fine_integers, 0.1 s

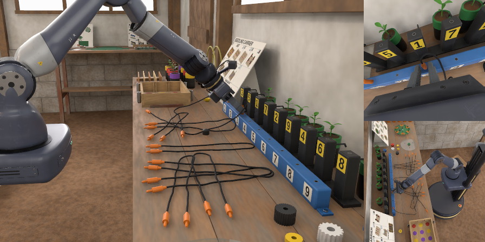R 727 176 66, 70 0 -71, 1 -100 0, 21. Base. Camera 391 -924 373, 12 95 -30, 99 -12 0
72749,17564,6605,29075,152,11868,2061,0,0,0

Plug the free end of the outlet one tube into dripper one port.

72545,17582,6784,29072,147,11879,2561,3,-6,1
